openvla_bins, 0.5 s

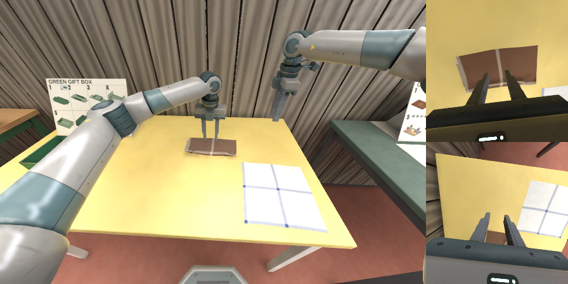R 270 -116 622, 0 75 67, -8 66 -74, 38. L -12 -24 694, -1 75 66, 100 5 -5, 44. Base. Head 0 41. Camera 508, 0 -75 -66

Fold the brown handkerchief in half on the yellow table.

128 128 128 128 128 128 76 128 149 147 129 128 127 87 128 128 128 128 128
